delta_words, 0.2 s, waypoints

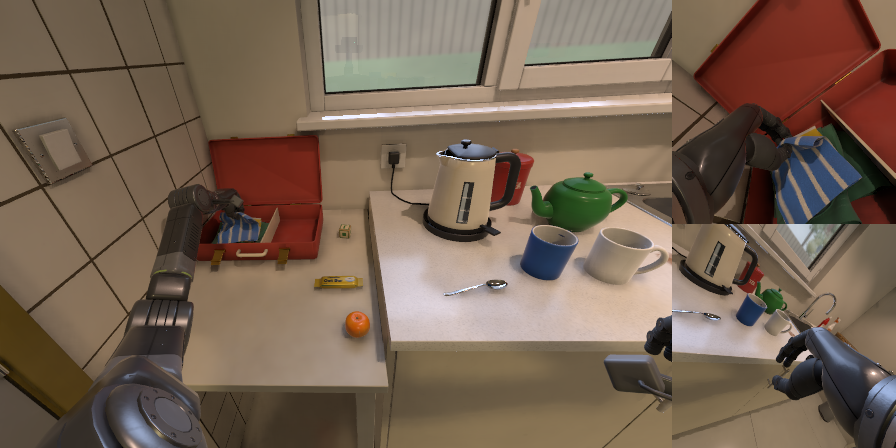R 365 331 184, 25 91 34, 54 -42 73, 20, tips 15 29 124, 23 64 125, 6 65 125, -10 40 66, -21 39 60. L -335 422 754, 3 92 38, -8 38 -92, 0, tips 15 -41 122, 24 -55 125, 5 -54 124, -10 -43 56, -22 -42 51. Base. Head 43 28. Camera 1354, -3 53 85, 100 6 0

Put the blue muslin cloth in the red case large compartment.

R right 1 tipaway 0 close 1t500500500i500500500m500500500r500500500l500500500 L right 1 down 9 away 7 tipnear 1t502489496i498507497m500504498r500500500l501501501 B500500501 E495504
